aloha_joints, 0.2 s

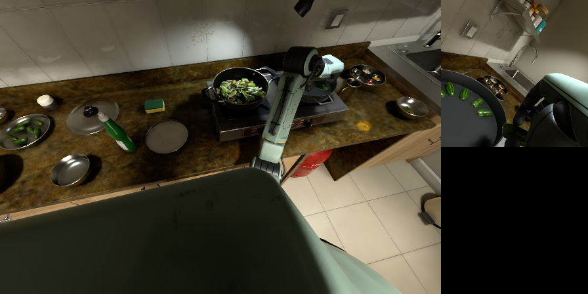R joints -58 42 103 -35 -93 24, 548 520 1089, 36 12 -93, 90 24 38, 9, tips 23 36 129, 24 74 131, 8 54 76, -13 52 68. Torso joints 560. Base. Head 76 58. Camera 47 68 1526, 13 51 -85, 97 -24 0
[-1.007, 0.729, 1.806, -0.606, -1.626, 0.414, 0.08, 0.023, 0.036, 0.129, 0.024, 0.074, 0.131, 0.008, 0.054, 0.076, -0.013, 0.052, 0.068, 0.560, 0.000, 0.000, 0.000, 1.328, 1.011]

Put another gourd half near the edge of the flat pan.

[-0.944, 0.817, 1.599, -0.494, -1.561, 0.354, 0.00, 0.023, 0.045, 0.125, 0.025, 0.065, 0.126, 0.008, 0.053, 0.077, -0.013, 0.051, 0.067, 0.560, 0.000, 0.000, 0.000, 1.328, 1.011]
